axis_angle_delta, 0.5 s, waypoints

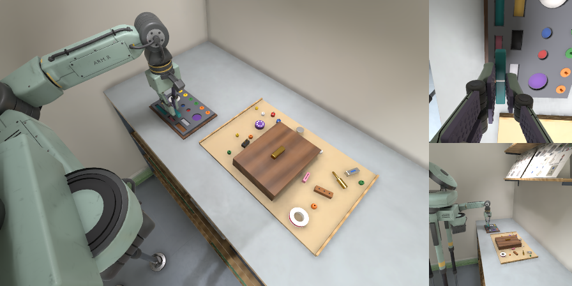R 500 318 94, 0 -1 -100, 99 15 0, 11. Base. Camera 330 -181 587, 32 48 -81, 81 -59 -3

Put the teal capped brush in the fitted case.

position: -1.5 8.7 -1.3; rotation: 0.51 0.05 -0.86 1.4; gripper: 0.0
base: 0.0 0.0 0.0
